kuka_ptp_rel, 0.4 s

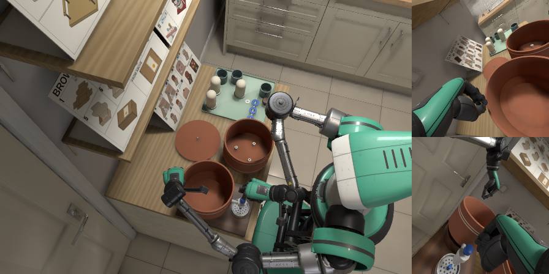R joints 97 10 -100 129 37 -108 115, 355 65 196, 34 -1 -94, 94 -1 34, 0, tips 21 44 80, 18 48 124, 6 44 74, -10 40 66, -23 38 60. L joints 73 22 -41 65 75 -87 -37, 606 97 241, 0 0 -100, -38 93 0, 0, tips 15 -42 124, 23 -50 125, 6 -51 125, -10 -41 60, -21 -40 54. Torso joints 307. Base. Camera 382 484 1556, 13 -42 -90, -96 -29 0

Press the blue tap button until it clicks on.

L: PTP_REL {A1 -0.83, A2 0.12, A3 -0.06, A4 -0.05, A5 -0.18, A6 0.67, A7 -0.56}
